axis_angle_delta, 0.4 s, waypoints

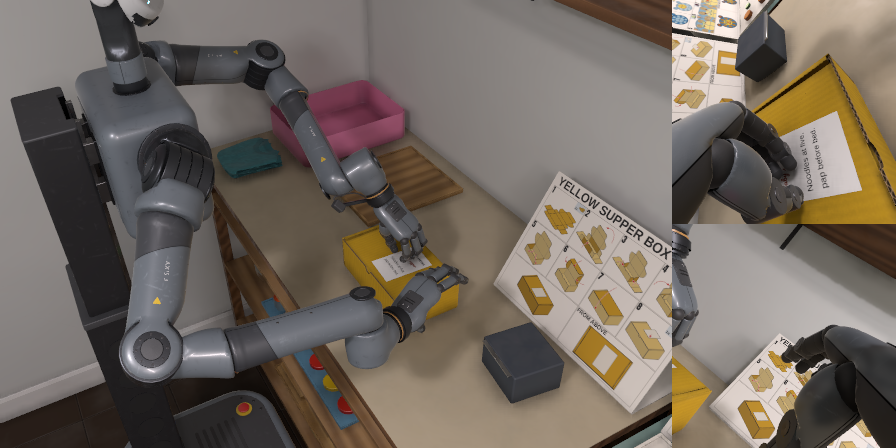R 449 -403 180, 66 24 -71, 67 24 70, 96, tips 17 -13 122, 29 106 123, 6 107 125, -18 107 121. L 513 -166 104, 17 17 -97, -32 94 11, 16, tips 17 -30 124, 25 -62 124, 6 -63 124, -14 -64 121. Base. Camera -108 -1217 1123, 32 73 -61, 89 -45 -6

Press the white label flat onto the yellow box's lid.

right position: 0.0 0.0 -0.1; rotation: 0.24 0.17 -0.95 0.7; thumb: 0.0 0.0 0.0; index: 0.0 0.0 0.0; middle: 0.0 -0.1 0.0; ring: 0.0 0.0 0.0
left position: -2.3 0.1 -0.4; rotation: 0.80 0.53 -0.26 0.2; gripper: 1.7; thumb: 0.0 0.0 0.0; index: 0.0 -0.1 0.0; middle: 0.0 0.0 0.0; ring: 0.0 0.0 0.0
base: 0.0 0.0 -0.1
